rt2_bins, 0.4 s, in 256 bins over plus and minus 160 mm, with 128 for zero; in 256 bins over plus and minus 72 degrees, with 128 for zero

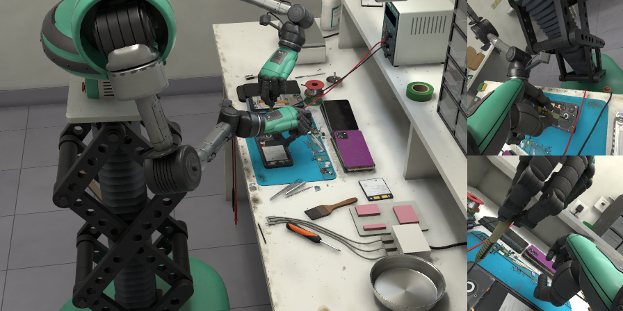R 427 52 814, 60 12 -79, 77 16 62, 15, tips 17 26 106, 17 68 108, 7 44 74, -10 40 66, -21 39 59. L 364 140 875, 3 -4 -100, 73 68 -1, 4, tips 15 -37 124, 24 -56 125, 6 -57 124, -10 -43 57, -22 -42 52. Base. Camera 75 -1509 1888, 9 81 -58, 99 -12 -1

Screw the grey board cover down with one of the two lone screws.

0 128 128 128 128 128 128 215 128 128 128 128 128 128 128 128 128 128 128 128 128 128 128 128 127 127 128 129 53 255 128 127 128 128 128 128 128 128 128 128 128 127 128 128 128 128 128 128
